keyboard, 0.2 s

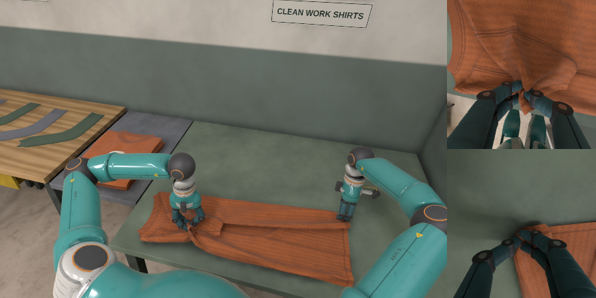R 403 766 646, -2 100 -7, -28 -7 -96, 0, tips 0 -8 146, 12 4 146, -12 4 147. L -107 716 569, 0 100 1, 100 0 -4, 0, tips 0 10 145, 12 -4 146, -12 -3 147. Base. Camera 787, 0 60 80, 100 0 0

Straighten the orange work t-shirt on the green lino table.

L> a1 f14 s5
